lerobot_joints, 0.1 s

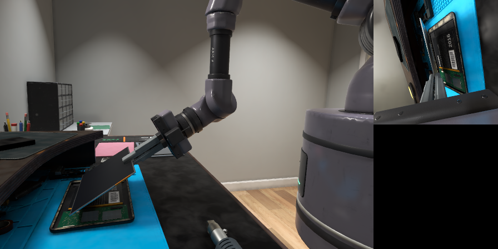R joints -3 57 123 115 69 -109, 521 182 852, 57 64 -52, -35 -39 -85, 1. Torso joints 146. Camera 132 582 1017, 50 -85 -14, -86 -51 3
{"j1.pos": -2.6, "j2.pos": 56.9, "j3.pos": 123.3, "j4.pos": 115.3, "j5.pos": 68.8, "j6.pos": -108.8, "grip.pos": 1, "t1.pos": 146.2}

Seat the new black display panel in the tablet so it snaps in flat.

{"j1.pos": -3.7, "j2.pos": 58.4, "j3.pos": 121.5, "j4.pos": 117.2, "j5.pos": 68.8, "j6.pos": -110.2, "grip.pos": 0, "t1.pos": 146.2}
